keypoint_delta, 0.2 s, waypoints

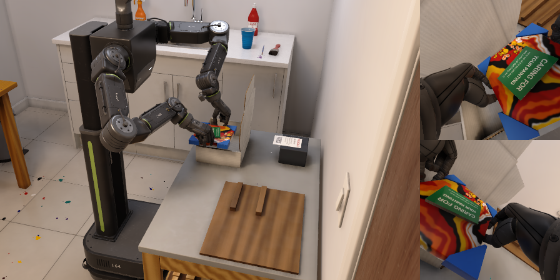R 9 830 1361, 26 96 0, 94 -26 -24, 5, tips 12 27 104, 13 53 105, 6 37 59, -8 35 52, -18 34 47. L 57 830 1504, -19 98 -3, -96 -18 23, 5, tips 11 -28 104, 13 -53 105, 6 -36 61, -8 -33 55, -18 -33 49. Base. Camera 1763, 1 51 86, 100 -2 0

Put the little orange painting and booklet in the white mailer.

R522503538506498499498500502t501501500i501499499m500500500r500500500l500500500 L522504535496498501504500500t502502501i500500500m500500500r500500500l500500500 B500500500
